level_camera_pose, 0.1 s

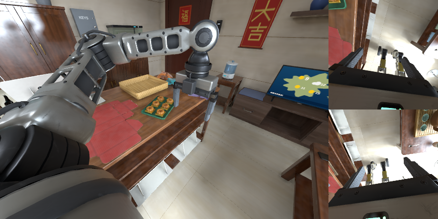R 445 140 121, 0 100 0, 75 0 -66, 110. L 90 219 308, 0 100 0, 75 0 -66, 110. Base. Head 41 35. Camera 461, 0 58 82, 100 0 0
R611535280500600500575500434110 L523555327500600500575500434110 B500500500 E500500

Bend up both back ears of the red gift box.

R611535281 L522555327 B506500537 E499500
